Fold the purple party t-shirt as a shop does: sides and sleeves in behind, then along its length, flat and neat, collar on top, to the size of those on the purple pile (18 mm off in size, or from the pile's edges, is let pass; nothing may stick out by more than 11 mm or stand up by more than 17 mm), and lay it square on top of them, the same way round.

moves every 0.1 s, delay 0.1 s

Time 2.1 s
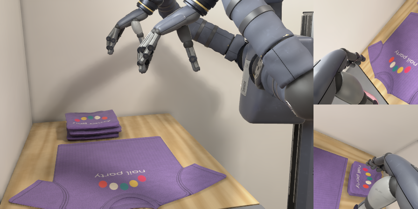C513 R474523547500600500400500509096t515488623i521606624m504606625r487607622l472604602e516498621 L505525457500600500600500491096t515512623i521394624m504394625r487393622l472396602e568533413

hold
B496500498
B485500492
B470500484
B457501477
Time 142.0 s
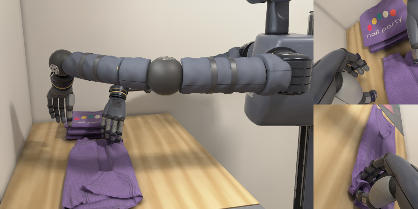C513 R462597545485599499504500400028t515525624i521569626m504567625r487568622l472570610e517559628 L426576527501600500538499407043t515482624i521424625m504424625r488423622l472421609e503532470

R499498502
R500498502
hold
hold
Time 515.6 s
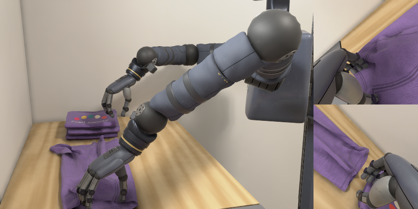C513 R462578555493600499408493462024t515527624i521566625m504566625r487566621l472568609e530536635 L467600445497600500598502522051t515483625i520420626m504414625r487413622l472411609e551507418

L499484502t499515501i501495500m500503501r500505500l500504500
L499485502i500489501m500498501l500501500
L500491501l500499500
L500497501
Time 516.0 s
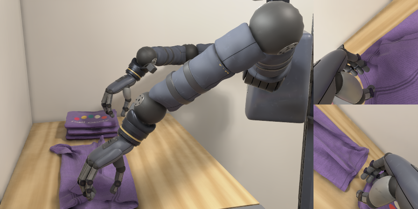C513 R462578555493600499408493462024t515527624i521566625m504566625r487566621l472568609e530536635 L466594445497600499598503521041t515478624i521423625m504422625r487419622l472417609e552503419

Lt500503500
L500500500
Le503506497
Le507514493
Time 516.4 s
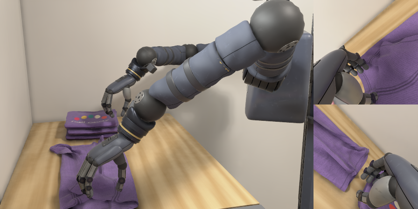C513 R462578555493600499408493462024t515527624i521566625m504566625r487566621l472568609e530536635 L466593445498600499598503521052t515487624i521420625m504420625r487419622l473417609e552503419

Le507519492
Le508519492
Le507518493
Le506517494
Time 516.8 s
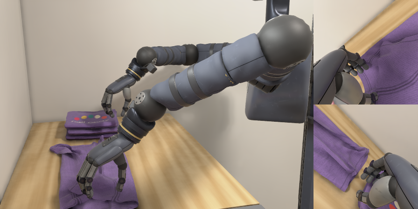C513 R462578555493600499408493462024t515527624i521566625m504566625r487566621l472568609e530536635 L466593445497600499598503521052t515487624i521420625m504420625r487419622l473417609e555509416

Le505518495
Le505515496
Le505515496
Le504514497
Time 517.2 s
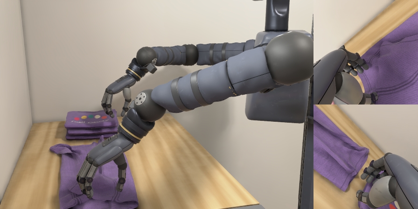C513 R462578555493600499408493462024t515527624i521566625m504566625r487566621l472568609e530536635 L466593445497600499598503521052t515487624i521420625m504420625r487419622l473417609e558517414

Le504514497
L501500500e503514498
Le504512498
Le504512498
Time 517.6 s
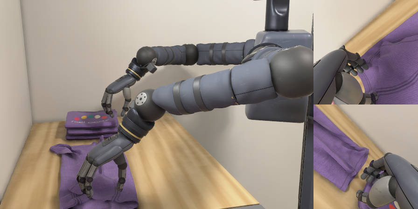C513 R462578555493600499408493462024t515527624i521566625m504566625r487566621l472568609e530536635 L466593445497600499598503521052t515487624i521420625m504420625r487419622l473417609e560523413

Le504513498
Le503515498
hold
hold
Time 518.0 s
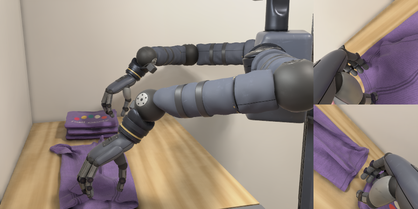C513 R462577555493600499408493462024t515527624i521566625m504566625r487566621l472568609e530536635 L466593446497600499598503521052t515487624i521420625m504420625r487419622l473417609e561529412

hold
hold
L498494503
L496489506500501500500
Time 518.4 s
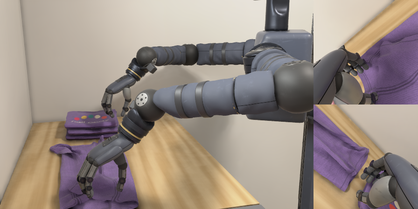C513 R462578555493600499408493462024t515527624i521566625m504566625r487566621l472568609e530536635 L466593446498600499598503521052t515487624i521420625m504420625r487419622l473417609e561529412

L494484511501502499500
L492482515501503499500
L488485521500504500500
L485491525499504501500
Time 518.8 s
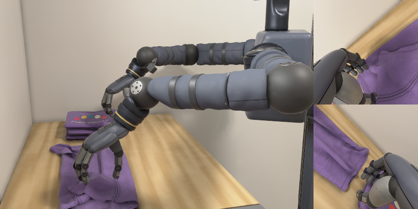C513 R462578555493600499408493462024t515527624i521566625m504566625r487566621l472568609e530536635 L463586451498600500598502518052t515487624i521420625m504420625r487419622l473417609e558530413

L483494528499504501500
L482495530500504501500
L482496533500504501500
L481497534500504501500
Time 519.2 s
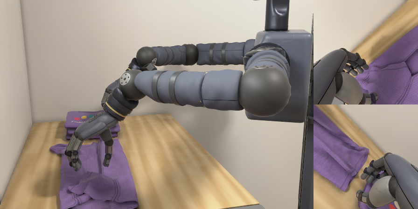C513 R462578555493600499408493462024t515527624i521566625m504566625r487566621l472568609e530536635 L455584463497600499599503512052t515487624i521420625m504420625r487419622l473417609e547531415

L480497534500505501500
L480498534500505501500
L480498534500504501500
L480499534499504501500
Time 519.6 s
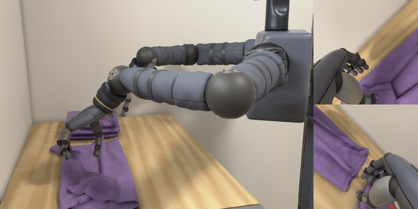C513 R462578555493600499408493462024t515527624i521566625m504566625r487566621l472568609e530536635 L447583478496600499600504505052t515487624i521420625m504420625r487419622l473417609e533534421

L480499534499505501500
L480500533500505501500e472501520
L480500531500504501500
L480500531499504502500
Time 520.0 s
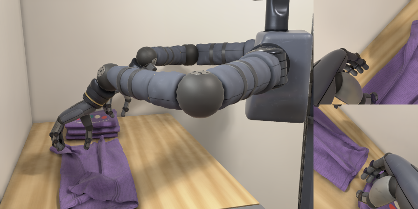C513 R462578555493600499408493462024t515527624i521566625m504566625r487566621l472568609e530536635 L438583492495600499600505498052t515487624i521420625m504420625r487419622l473417609e519535429

L481500532499504502500
L481501532500505501500
L480501531500505501500
L480501531500504501500
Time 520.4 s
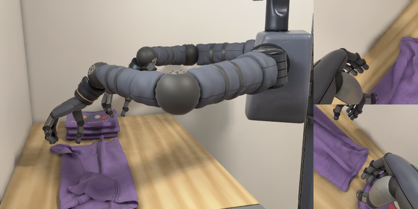C513 R462578555493600499408493462024t515527624i521566625m504566625r487566621l472568609e530536635 L429583506493600498599506491052t515487624i521420625m504420625r487419622l473417609e509536439

L480501531500504501500
L480502531499505502500e481499529
L480502531499505502500
L480502530500504502500
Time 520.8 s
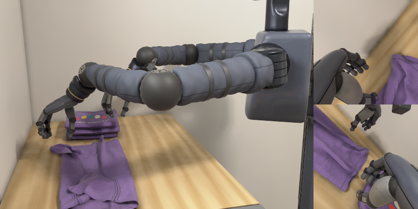C513 R462578555493600499408493462024t515527624i521566625m504566625r487566621l472568609e530536635 L420584519492600498598508484052t515487624i521420625m504420625r487419622l473417609e500537451

L482503527500503501500
L485502523500503501500
L489502517500503501500
L493501510
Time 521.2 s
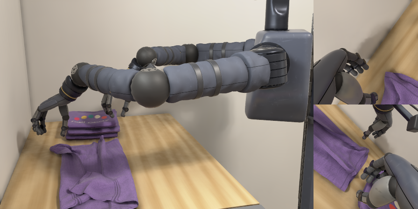C513 R462578556493600499408493462024t515527624i521566625m504566625r487566621l472568609e530536635 L412585530491600498597509479052t515487624i521420625m504420625r487419622l473417609e494538463

L497500505
hold
hold
hold
R500501499 L500500500499503500500t500497500i500501500r500504500l500504500
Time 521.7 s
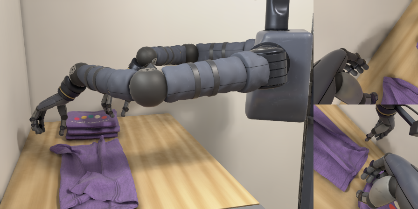C513 R462578555493600499408493462024t515527624i521566625m504566625r487566621l472568609e530536635 L411585532490599498597509478052t515487624i521420625m504420625r487419622l473417609e493539466

R499502498500499500500 L499500501499505500500t501488499i500506500m500503500
R498504497500498499500 L499500501499508501500t500497500i500502500m500501500
R498506496 L500501502499510501500t500489498i500507499m500504499
R497507495500498499500 L500502502499513500500t499503500i500501500m500502500
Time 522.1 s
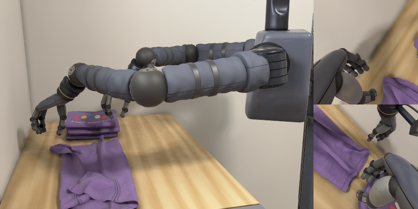C513 R461579555493600499408493460024t515527624i521566625m504566625r487566621l472568609e529536634 L410585532489599497595509471042t516479624i521424625m504422625r487423622l472421609e493539466

R497508495500497499500 L499502502499514500500i500499500
R496509496501497499500 L499503502499515500500
R496509496 L500503503499515500500
R497508495500498499500 L499504502499515500500
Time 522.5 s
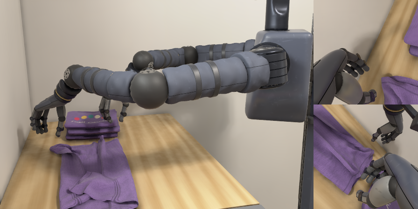C513 R460582553495600499410495457024t515527624i521566625m504566625r487566621l472568609e529538632 L410586533489599498587509452043t515482624i521424625m504423625r487423622l472421609e493540465

R497509496500497499500 L499504502499515501500e499499501
R496510496500497499500 L500505502499515501500e499500501
R496510496500497499500 L500505502498515500500
R497509496 L500506502498516500500
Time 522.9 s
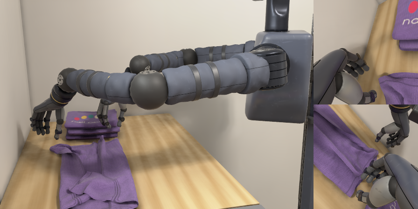C513 R459586551497600499411497454024t515527624i521566625m504566625r487566621l472568609e528541629 L410588534488599499575508434044t515482624i521424625m504423625r487423622l472421609e493540466

R497509498500498500500 L500506502499516500500
R496510498500497499500 L500506501499515501500
R496510498500497499500 L501507501498515501500
R497511497501498499500 L501509502498515501500
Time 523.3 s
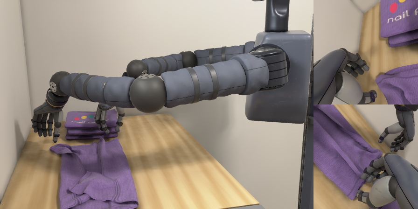C513 R457590550498600499413498450024t515527624i521566625m504566625r487566621l472568609e527543627 L410591535487599499557507418044t515482624i521424625m504423625r487423622l472421609e492543468

R497511498501498499500 L501510502498514501500
R496511498500498499500 L501512501498514501500
R496510498500498499500 L500511501498513501500
R495509498 L500510500499508500500
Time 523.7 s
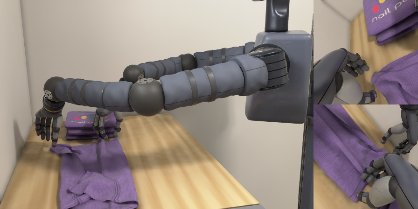C513 R455595548500600500415500448024t515527624i521566625m504566625r487566621l472568609e527546624 L410595536486599499538505408044t515482624i521424625m504423625r487423622l472421609e491546473

R493508499 L500508500499503500500
R493507499e499500494 L500506500
R493505498 L500505500
R494503499 L500503500500500500500
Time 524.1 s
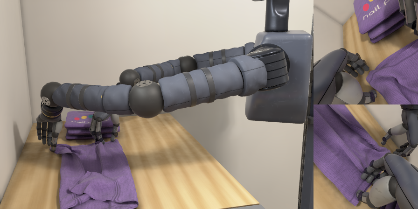C513 R453599548500600500415500447024t515527624i521566625m504566625r487566621l472568609e526547621 L410599536486599499531503405044t515482624i521424625m504423625r487423622l472421609e491548476

R496502500 L501502500
hold
Rt500501500m500500501
L500500500
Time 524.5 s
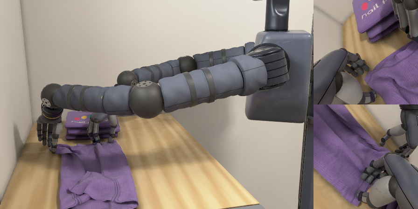C513 R451600548500600500415500447023t515527624i521566625m504566625r487566621l472568609e526547619 L410600536486599499531503405044t515482624i521424625m504423625r487423622l472421609e491548476

hold
R500501500m499501500
R500502500 L500501500
R500503500 L500502500
R500503500 L500503500
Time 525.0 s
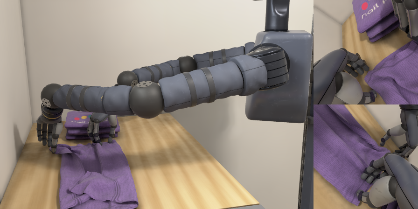C513 R451600547500600500415500447023t515528624i521566625m504565625r487566621l472568609e526547619 L410600536486599499531503405044t515482624i521424625m504423625r487423622l472421609e491548476

R500504500 L500503500
Rm500501501
L499501500
Rm501501501 L499502500
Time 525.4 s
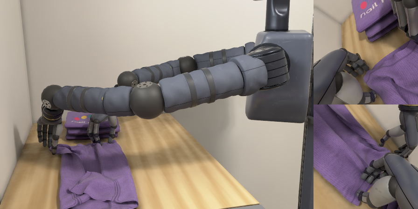C513 R451600547500600500415500447023t515528624i521565625m503565625r487566621l472568609e526547619 L410601536486599499531503405044t515482624i521424625m504423625r487423622l472421609e491549476

Rm501502501
R500504500 L499503500
hold
Ri501501501 Lt501500501
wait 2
Rm499502500
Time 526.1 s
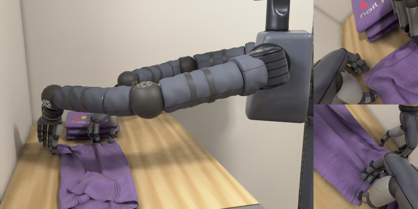C513 R451600547500600500415500447023t515528624i521566626m505566625r487566621l472568609e526547619 L410601536486599499531503405044t515483625i521424625m504423625r487423622l472421609e491549476

hold
Rt501500500i500501500 Lt501495500i500504500m500504500r500505500l500505500
Lt500494499i500505500l500506500
Lm500505500r500505500l500506500
Ri500501500 L498503500t500494499i500504500m500504500r500505500l500505500
Lt501496500i500504500m500505500r500505500l500505500
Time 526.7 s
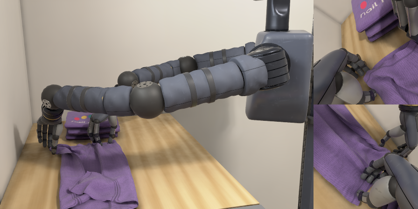C513 R451600547500600500415500447023t515528624i521566626m504566625r487566621l472568609e526547619 L410601536486599498531503405037t514480624i521428625m504428625r487428622l472427609e491549476

Rm500501501 L497503501i500504500m500505500r500505500l500505500
Lt500496500i500504500m500505500r500505500l500505500
L498503501t500495500i500504500m500505500r500505500l500505500
Lt500495500i500504500m500505500r500506500l500505500
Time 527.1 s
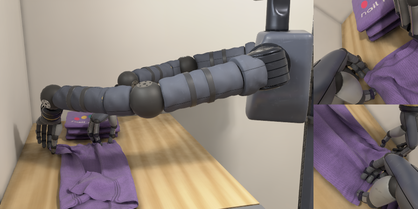C513 R451600547500600500415500447023t515528624i521566625m504566625r487566621l472568609e526547619 L410601536486599498531503405029t515478624i521433625m504434625r487434622l472433609e491549477

L498503501t500495500i500505500m500505500r500506500l500505500
Lt500494500i500505500m500505500r500506500l500505500
Ri499501500 Lt500494500i500505500m500505500r500506500l500505500
Rm501501501 Lt500493500i500505500m500505500r500506500l501505500
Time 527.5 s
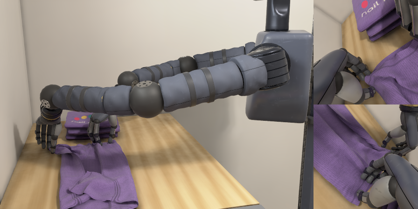C513 R451600547500600500415500447023t515528624i521566625m504566625r487566621l472568609e526547619 L409601536486599498531503405019t515474625i521439625m504440625r487442622l472440609e491549478

L499503501t500493499i500505500m500505500r500506500l501505500
Rt502500500 Lt501492499i500505500m500505500r500506500l500505500
Lt501493500i500505500m500505500r500505500l500505500
Ri501500500m500502501 L499503501i500506500m500505500l500505500
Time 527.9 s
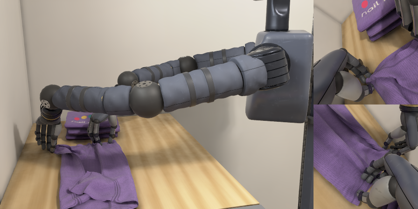C513 R451600547500600500415500447023t515528624i520566625m505566625r487566621l472568609e526547619 L409601536486599499531503405006t514467624i521445626m504447625r487450622l472446609e491549478

Lt500495500i500506499m500505500
Rm499502501 Lt500493500i500506499
Lt500492499
Rm499502500 Lt501484495i499508497m501506497
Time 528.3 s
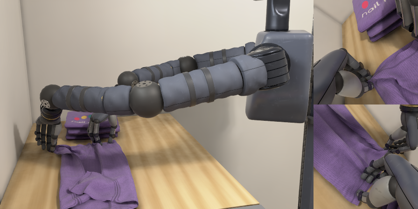C513 R451600548500600500415500447023t515528624i521566625m504566626r487566621l472568609e526547619 L409601536486599499531503405000t515463626i521449626m504450627r487453622l472451609e491549478

R500505500t501500500 Lt503472488i499514494m501509495
Lt504463482i498519491m501510495
Lm501507496
L500503501t505468483i494515492
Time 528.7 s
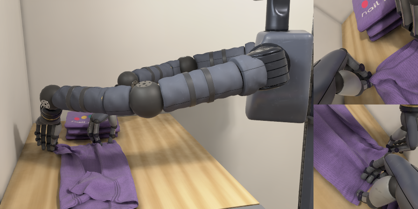C513 R451600547500600500415500447023t515528624i521566625m504566625r487566621l472568609e526548619 L409601536486599499531503405000t514458624i524454624m504455624r487453622l472451609e491549478

Rm500501501 Li496517491
hold
Rt500501500
Lt505470484
L499503500
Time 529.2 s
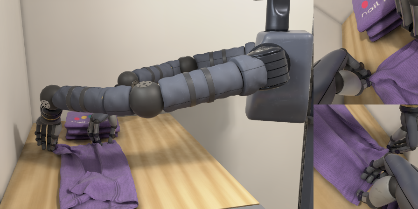C513 R451600547500600500415500447023t515528624i521566625m504566625r487566621l472568609e526548619 L409601536486599499531504405000t514456624i523451625m505455625r487453622l472451609e491549478

L499502500
L498501501
L497499502
R500504500t500500501m501501501 L496497502t505471486i496517492
L496495502t504479491i497513494m500505497
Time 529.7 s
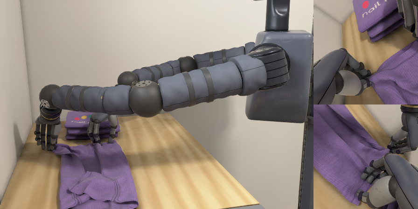C513 R451600547500600500415500447023t515528624i521566625m504566625r487566621l472568609e526548619 L408601537486599499531503405000t514456624i523451625m505454625r487453622l472451609e491549479

L496494503t502487495i497510496m500503498
L496494503
R500504500 L496495503
Rm499501501 L496495503
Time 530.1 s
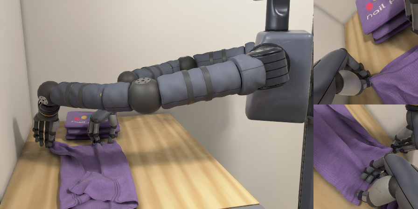C513 R451600547500600500415500447023t515528625i521566625m505566626r487566621l472568609e526547619 L407598538486599499531503405000t513457624i521451625m504453625r487453622l472451609e490547482

Rt500500499 L496495503
Ri499501500m499502500 L497496503
L497497503
Ri500501501 L498498502
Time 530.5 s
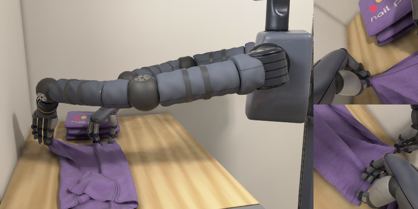C513 R451600547500600500415500447023t515528624i521566625m504566626r487566621l472568609e526547619 L406596539486599499531503405000t513457624i521451625m504453625r487453622l472451609e489546485

L498499501
L499500500
Rm500501501
Ri500501500
Rm501501501
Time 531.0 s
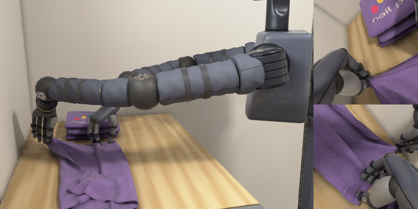C513 R451600547500600500415500447023t515528624i521565626m504566625r487566621l472568609e526547619 L405595539486599499531503405000t513457624i521451625m504453625r487453622l472451609e489545486

hold
hold
L499501500
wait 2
Rt500501501
Ri501501500m499502501
hold
L500499500
